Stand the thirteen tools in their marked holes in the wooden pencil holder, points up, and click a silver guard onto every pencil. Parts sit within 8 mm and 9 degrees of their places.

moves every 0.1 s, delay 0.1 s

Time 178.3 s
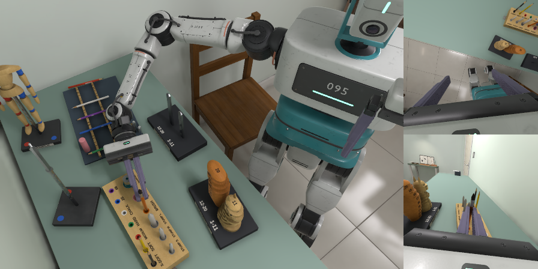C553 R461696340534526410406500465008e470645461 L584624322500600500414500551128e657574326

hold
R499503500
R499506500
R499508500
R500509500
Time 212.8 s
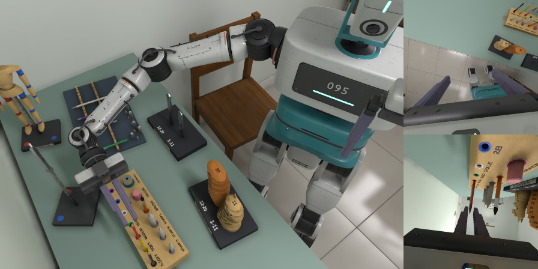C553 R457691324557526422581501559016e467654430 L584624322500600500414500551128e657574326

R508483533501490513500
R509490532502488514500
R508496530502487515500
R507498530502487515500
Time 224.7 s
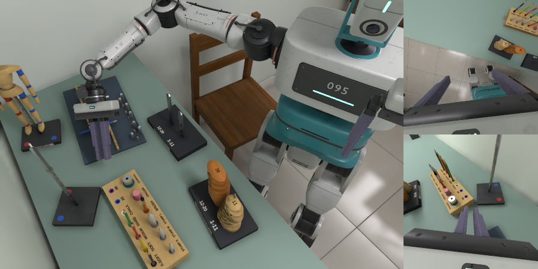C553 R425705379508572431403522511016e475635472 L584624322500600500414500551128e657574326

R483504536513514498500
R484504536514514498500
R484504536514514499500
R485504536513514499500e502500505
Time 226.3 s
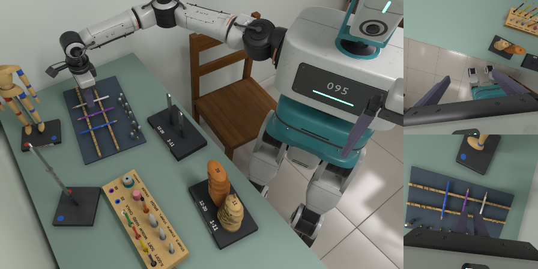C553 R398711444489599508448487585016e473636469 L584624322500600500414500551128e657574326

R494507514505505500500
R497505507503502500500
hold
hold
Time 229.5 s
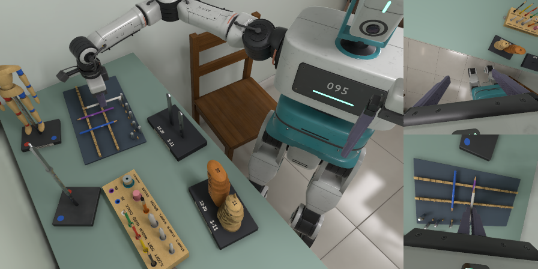C553 R413708438492599514456484589006e477632475 L584624322500600500414500551128e657574326

R526499451495500497500
R516504449494500496500
R505508449494500496500
R494515454495500497500e484516469
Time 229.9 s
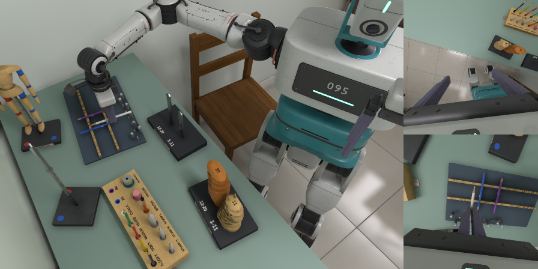C553 R424708418497600506456493589006e474634471 L584624322500600500414500551128e657574326

R488519462496500499500e486513469
R490517476497500500500
R494513489
R497508498
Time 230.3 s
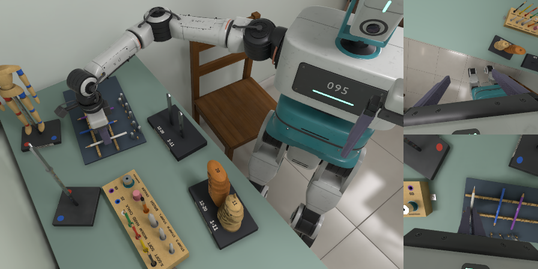C553 R421715401500600501456500590006e469640459 L584624322500600500414500551128e657574326

hold
R500500500
hold
R500500500
R500504500
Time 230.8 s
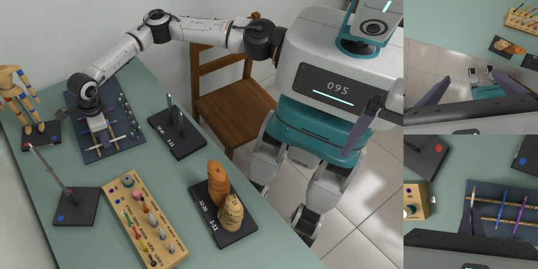C553 R420717401500600500456500590006e468641458 L584624322500600500414500551128e657574326

R501508500500500499500
R501510500
R500510500
R500508500
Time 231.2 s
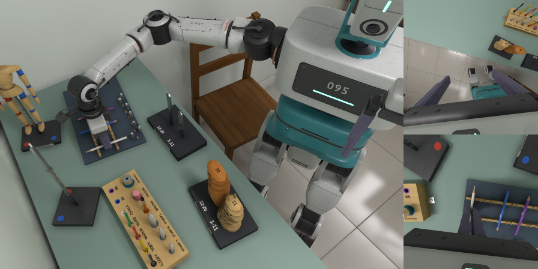C553 R420719400500600500456500590006e468641457 L584624322500600500414500551128e657574326

R500505500499500500510
R500503500
hold
hold
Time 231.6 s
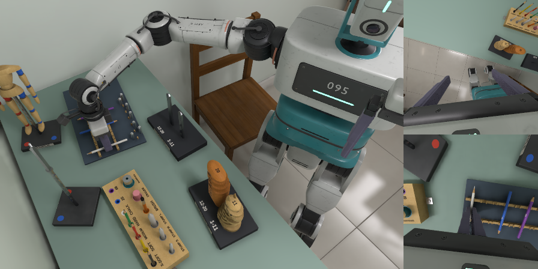C553 R420722400501600499456501590006e468642457 L584624322500600500414500551128e657574326

hold
hold
R500498500
R500492500
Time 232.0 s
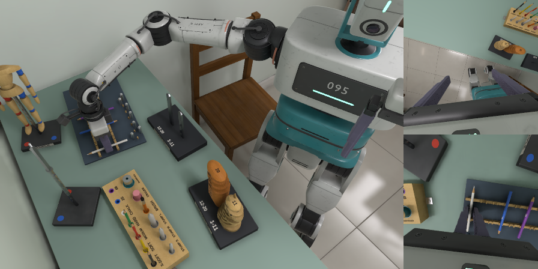C553 R420722400501600499456501590016e468642457 L584624322500600500414500551128e657574326

R500485500501500499500
R499481500503500495500
R499481499505500491500
R499484498507500487500
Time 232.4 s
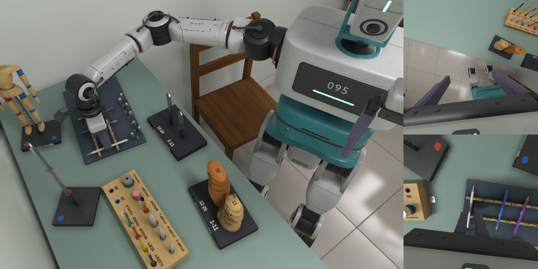C553 R420716401504600501456500590016e468642455 L584624322500600500414500551128e657574326

R500488498508500486500
R501497498506500490500
R501505500504500495500
R501505501
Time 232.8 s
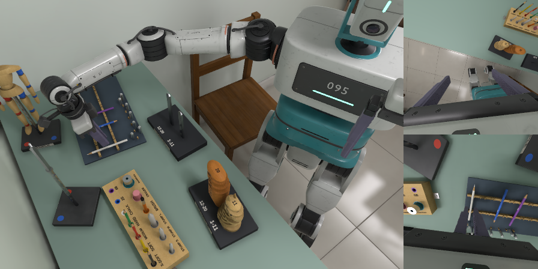C553 R420712400522597510456500590016e465644439 L584624322500600500414500551128e657574326

hold
hold
R499505500500499500500
R499510501499499500500
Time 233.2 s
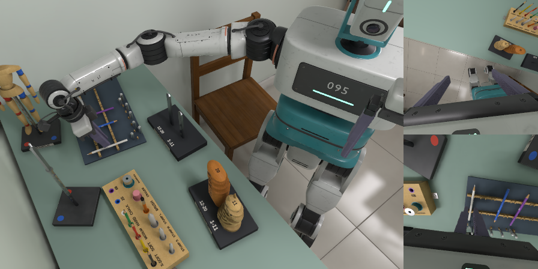C553 R421713400523597512456499590016e465645437 L584624322500600500414500551128e657574326

R500514501
R500514501
R501513500
R501512500
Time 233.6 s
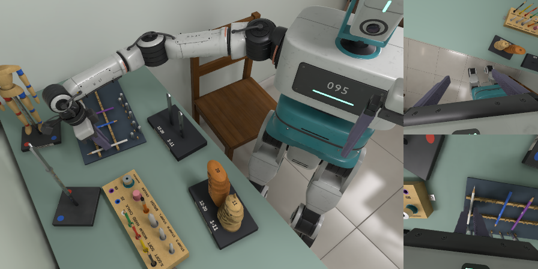C553 R420718400523597512455500589016e465646437 L584624322500600500414500551128e657574326

R501508500
R501505500
hold
hold
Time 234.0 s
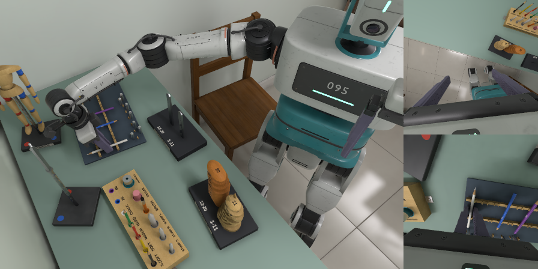C553 R421722400523597512455500589016e465648437 L584624322500600500414500551128e657574326

R499500500500500500484
hold
hold
hold
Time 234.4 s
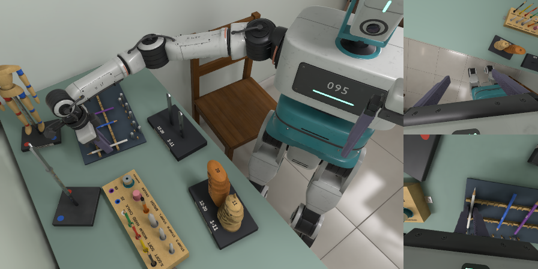C553 R421722400523597512455500589016e465648437 L584624322500600500414500551128e657574326

hold
hold
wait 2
R501490500
R501480498498499500500
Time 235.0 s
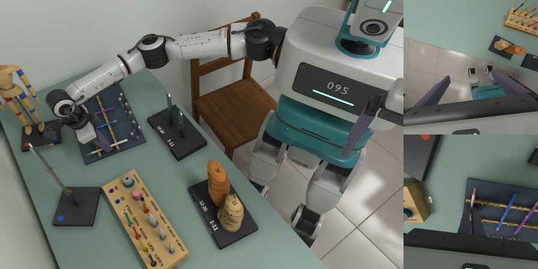C553 R421722400523597512455500589006e465648437 L584624322500600500414500551128e657574326

R503472492494495500500
R505468485489490500500
R507471482486488500500
R507476481485488500500
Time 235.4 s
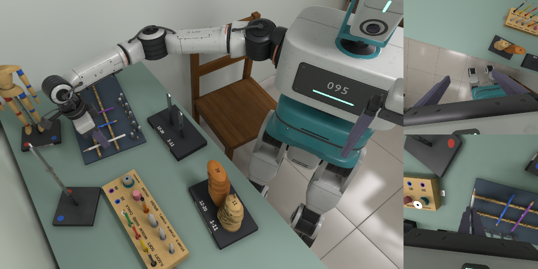C553 R422709396522598502446510584006e465644441 L584624322500600500414500551128e657574326

R507481480485488500500
R507483480485488501500
R508485480485488501500
R507486480484489501500
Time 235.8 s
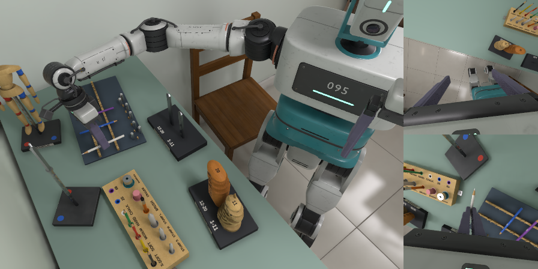C553 R425701387521596485432526568006e466642448 L584624322500600500414500551128e657574326

R507488480484489502500
R507488480485489503500
R508488480485489503500
R508489480484490503500
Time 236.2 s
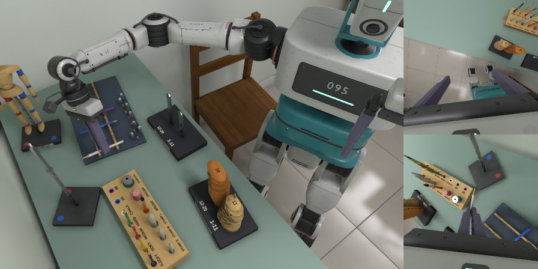C553 R429695378522592467420537548006e467641453 L584624322500600500414500551128e657574326

R507491480483490503500
R507491480484490503500
R508492480484490504500
R508493480484491505500
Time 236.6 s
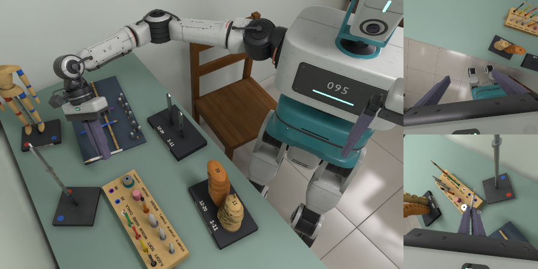C553 R432691369524582449413542525006e468641457 L584624322500600500414500551128e657574326

R508494480483491505500
R508494479483491504500
R508495479483492505500
R508496479484492506500
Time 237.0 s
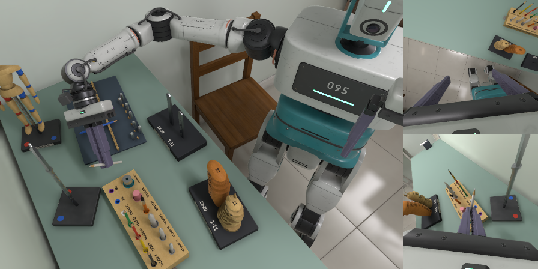C553 R435689360527569433408538503006e469641460 L584624322500600500414500551128e657574326

R508497480484493506500
R509499480483493506500
R509500479483493506500
R509501479483493507500
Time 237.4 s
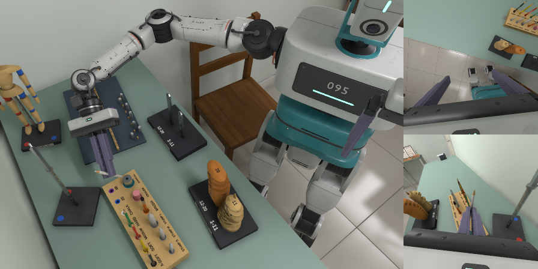C553 R439688352529554421405528484006e470642461 L584624322500600500414500551128e657574326

R509504479483494508500e498508493
R509507479483494508500
R509511478483495508500
R509515479484495507500
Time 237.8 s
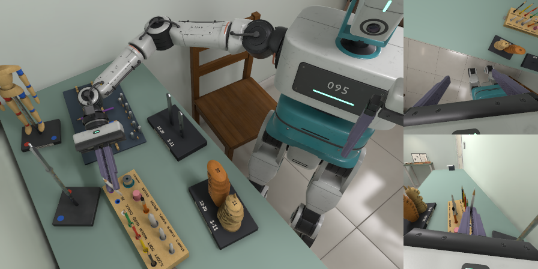C553 R443690342532536412405511470006e469647458 L584624322500600500414500551128e657574326

R506516486489497505500
R503513493495499503500
R501508498
hold
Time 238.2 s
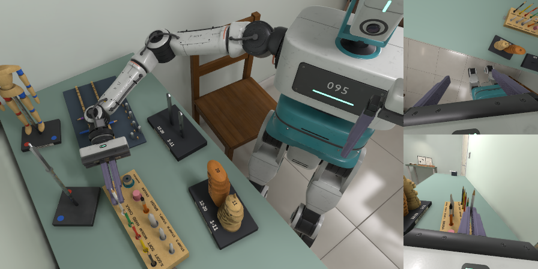C553 R445696337533525409406501466006e469655452 L584624322500600500414500551128e657574326

hold
hold
R501502500
R501505500499499501500
R500508500
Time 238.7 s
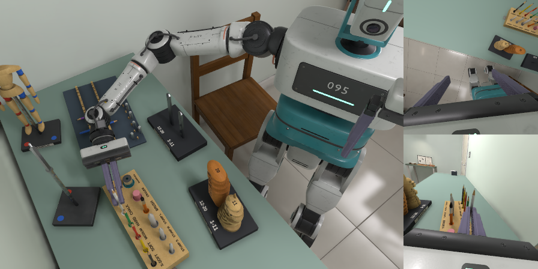C553 R446697337533526409406500466006e469655452 L584624322500600500414500551128e657574326

R500509500500500500500
R500510500
R500512500
R500514500
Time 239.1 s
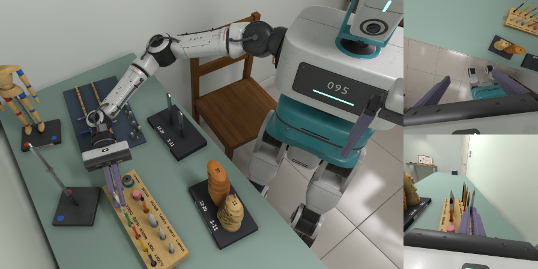C553 R446701337534525409406500465006e470657451 L584624322500600500414500551128e657574326

R500514500
R500511500
R500508500500500500510
R500504500
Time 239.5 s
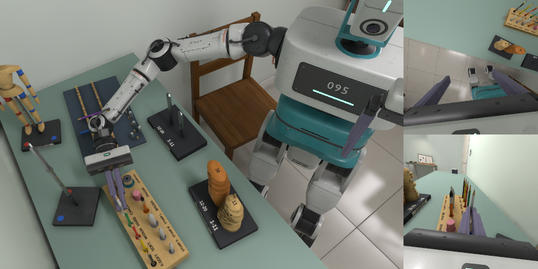C553 R446706337534525409406500465006e470661449 L584624322500600500414500551128e657574326

hold
hold
hold
hold
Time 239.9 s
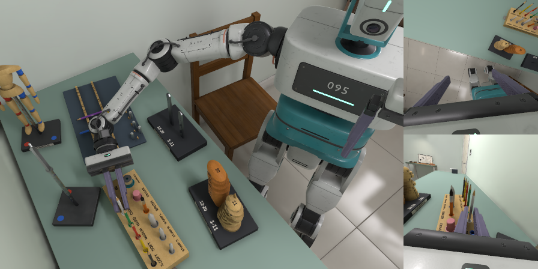C553 R446707337534525409406500465016e470661449 L584624322500600500414500551128e657574326

hold
hold
R498494506
R494488513501501500500
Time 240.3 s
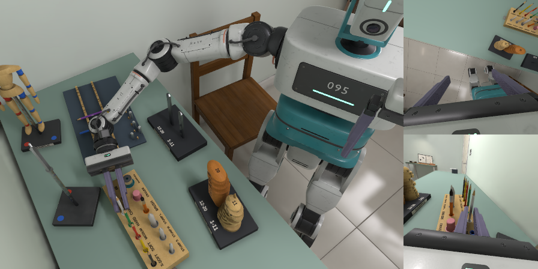C553 R446707337534525409406500465016e470661449 L584624322500600500414500551128e657574326

R486485517505502498500
R479485518510504495500
R476491516514505493500
R477498514515506493500
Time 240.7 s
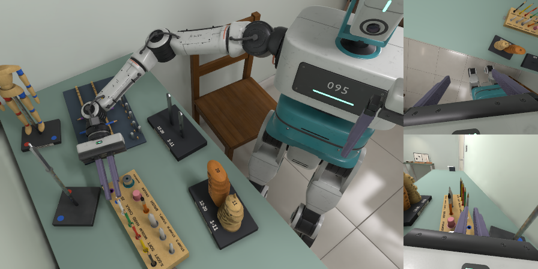C553 R439701344531533411405508470016e469655453 L584624322500600500414500551128e657574326

R479504513516507494500
R480507514516508495500
R482508515515509496500
R483509517515509497500
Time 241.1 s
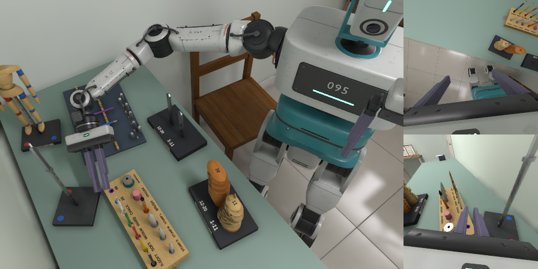C553 R430703350525551418404522484016e468650453 L584624322500600500414500551128e657574326

R483510519515510498500
R484510520515510498500
R486510522515511498500
R486510523515511498500
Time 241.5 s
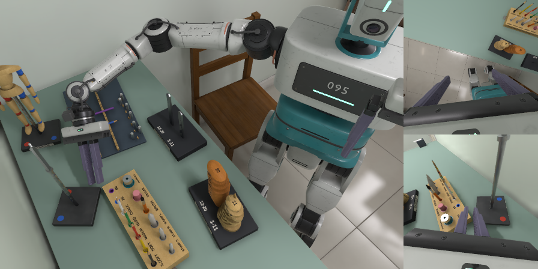C553 R422707359516568428404527504016e468646454 L584624322500600500414500551128e657574326

R487509525514511499500
R487508527514512500500
R489507528514512500500
R489506528513513500500
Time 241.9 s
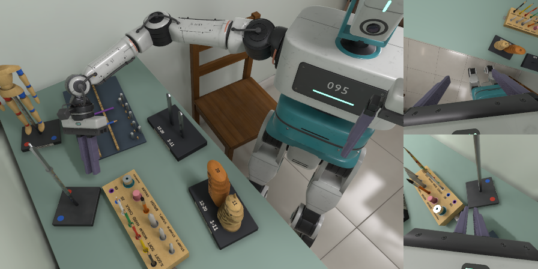C553 R417711370505582442407525527016e469643458 L584624322500600500414500551128e657574326

R490506529513513501500
R491505531513513501500
R492503531512513502500
R493501532512514502500
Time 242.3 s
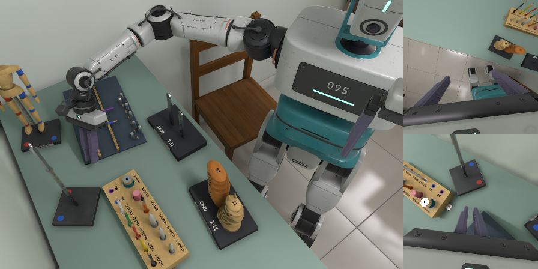C553 R412713383494591459414516549016e470640462 L584624322500600500414500551128e657574326

R495500532511514503500
R496499533511514503500
R497499534510515503500
R498498534510515504500
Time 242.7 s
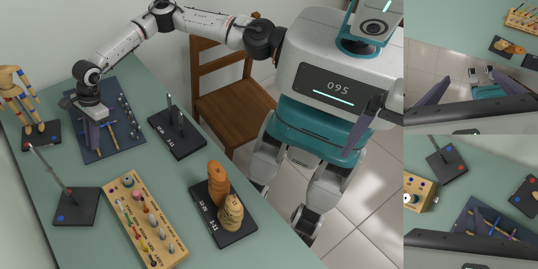C553 R410713398483596477426503567016e472637467 L584624322500600500414500551128e657574326

R500497534510515505500
R501496534509515505500
R502496534508515505500
R503498532507514505500
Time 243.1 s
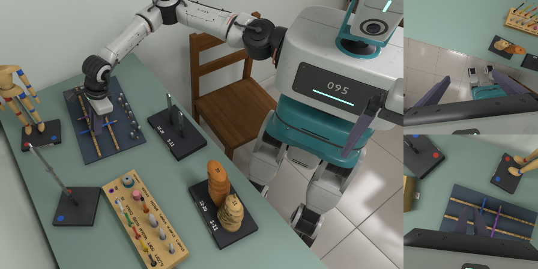C553 R410711413473596496444488582016e475633472 L584624322500600500414500551128e657574326

R503502524505511504500
R502505515504507502500
R501504506502503501500e499504501
R500502501
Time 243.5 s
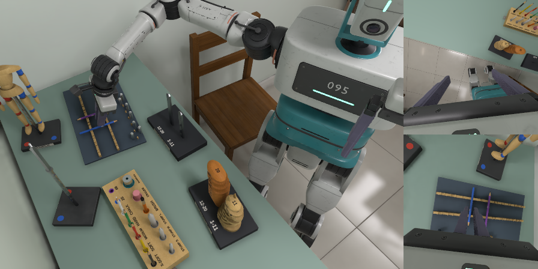C553 R411712422468594507457479588016e477631476 L584624322500600500414500551128e657574326

hold
hold
R499505501
R498510502
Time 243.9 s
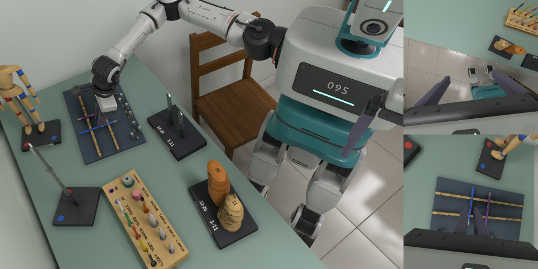C553 R411712422468594507457479588016e477632476 L584624322500600500414500551128e657574326

R497514502
R497515501
R497514502
R498511502
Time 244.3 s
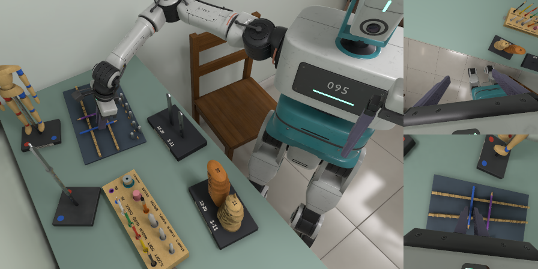C553 R410718423468594507457479588016e476633475 L584624322500600500414500551128e657574326

R499508502
R499505501
hold
hold
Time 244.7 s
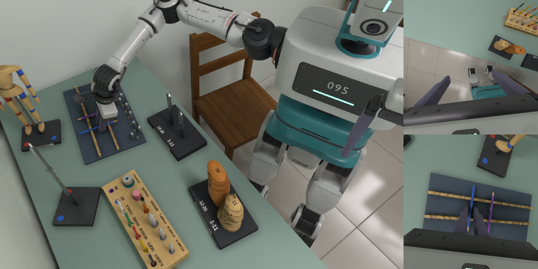C553 R409722423468594507457479588016e476633474 L584624322500600500414500551128e657574326

R500500500500499499484
hold
R500500499500500500500
hold
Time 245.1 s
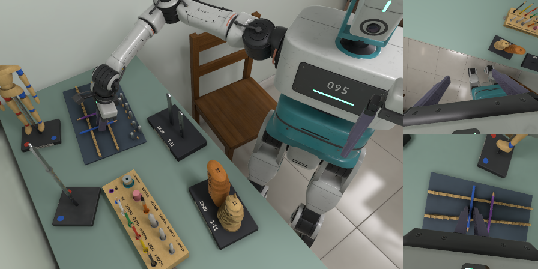C553 R409722423468595507456479587015e476633474 L584624322500600500414500551128e657574326

hold
hold
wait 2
R500491500
R501481498499501499500
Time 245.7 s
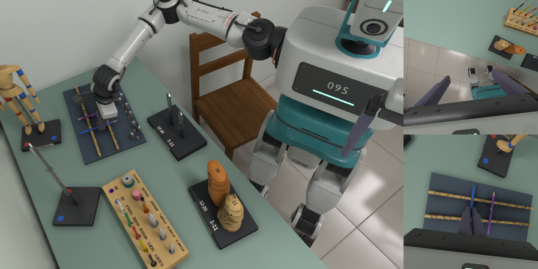C553 R409721423468595507456479587006e476633474 L584624322500600500414500551128e657574326

R505476490495506496500
R508476482491510493500
R509479477490511491500
R510484476490511490500
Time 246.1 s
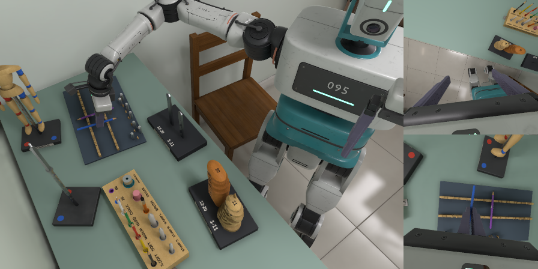C553 R412711418475597501464490593006e476633474 L584624322500600500414500551128e657574326

R510487476489512490500
R510489477490512490500
R510490477490511489500
R510491477490511489500
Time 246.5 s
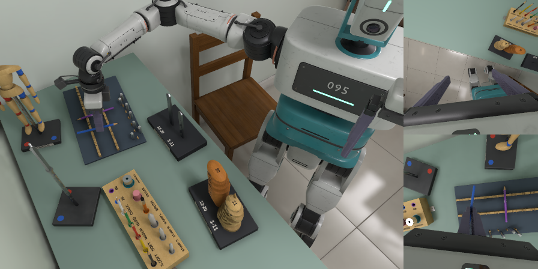C553 R416705407490599489481509598006e474634471 L584624322500600500414500551128e657574326

R510492477490512489500
R509492477491512489500
R509492478491511488500
R509492477491511488500
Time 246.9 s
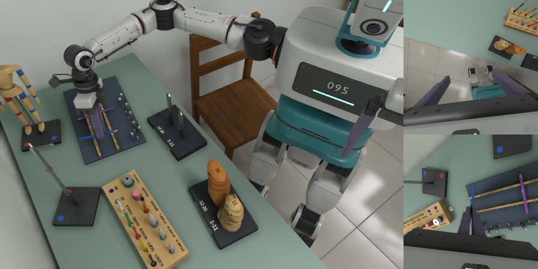C553 R420702397503597475502525597006e472636467 L584624322500600500414500551128e657574326

R509492478491511488500
R510493478492511488500
R509494478492511488500
R509494478492511487500
